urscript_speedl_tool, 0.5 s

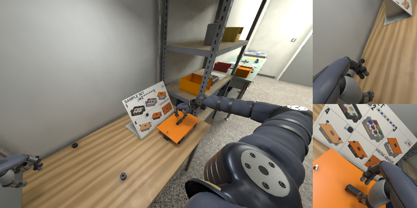R 169 515 550, 0 100 4, -71 -3 70, 27, tips 14 26 124, 23 68 126, 6 67 125, -10 40 66, -22 39 59. L -486 459 163, 0 100 0, -2 0 -100, 37, tips 15 -21 124, 24 -72 126, 6 -73 125, -10 -40 66, -21 -39 59. Base. Head -41 36. Camera 639, 0 59 81, 100 0 0

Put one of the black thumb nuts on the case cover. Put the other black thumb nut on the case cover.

speedl(in_tool([0.000, -0.001, -0.014, 0.00, 0.00, 0.00]), a=5) # right
rq_move(185) # right
set_thumb([0.000, 0.000, 0.000]) # right
set_index([0.000, 0.000, 0.000]) # right
set_middle([0.000, 0.000, 0.000]) # right
set_ring([0.000, 0.000, 0.000]) # right
set_little([0.000, 0.000, 0.000]) # right
speedl(in_tool([0.000, 0.000, 0.000, 0.00, 0.00, 0.00]), a=5) # left
rq_move(159) # left
set_thumb([0.000, 0.000, 0.000]) # left
set_index([0.000, 0.000, 0.000]) # left
set_middle([0.000, 0.000, 0.000]) # left
set_ring([0.000, 0.000, 0.000]) # left
set_little([0.000, 0.000, 0.000]) # left
set_base([0.000, 0.000, -0.005])
set_head([0.00, 0.00])
